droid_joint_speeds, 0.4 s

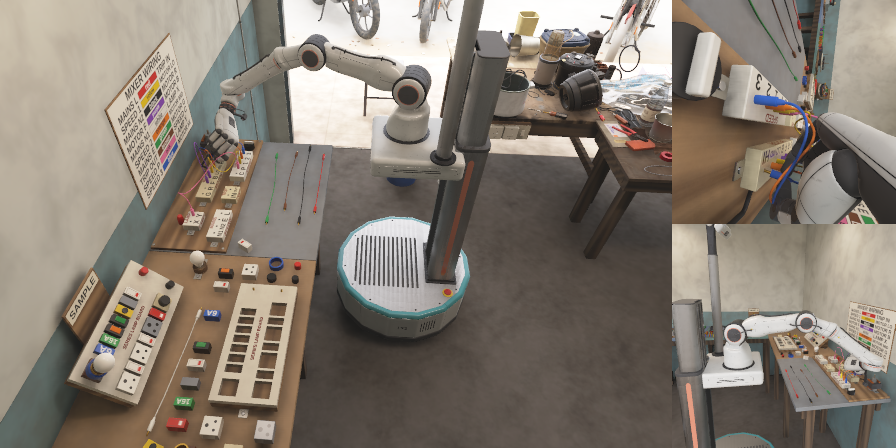R joints 14 72 53 -89 -95 18, 809 55 65, 61 52 -60, -64 76 0, 0, tips 24 54 154, 26 80 156, 9 64 89, -14 61 79, -31 60 72. Torso joints 584. Base. Camera 202 1438 1132, 6 -70 -71, -100 -8 0

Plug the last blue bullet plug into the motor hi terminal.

[0.08, 0.20, -0.23, 0.32, -0.37, 0.25, 1.00, 0.000, 0.000, 0.000, 0.000, 0.000, 0.000, 0.000, 0.000, 0.000, 0.000, 0.000, 0.000, 0.000, 0.000, 0.000, 0.000, 0.000, 0.000, 0.000]
